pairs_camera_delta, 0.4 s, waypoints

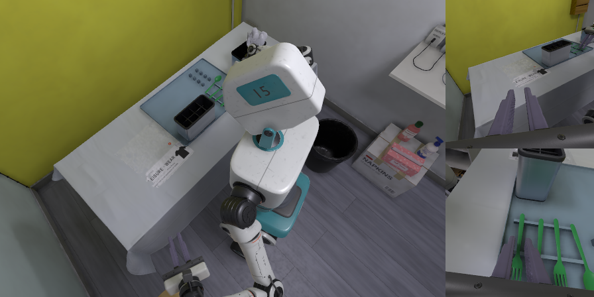R 53 -316 1518, -45 79 41, -74 -59 32, 20. L -162 309 905, -38 -51 77, 91 -38 19, 20. Base. Camera 1990, -1 -47 -88

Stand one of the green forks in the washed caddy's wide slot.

R: position x=-2 y=+9 z=+11 rotation rx=+0.1 ry=+0.0 rz=+0.1 | L: position x=+0 y=+0 z=+0
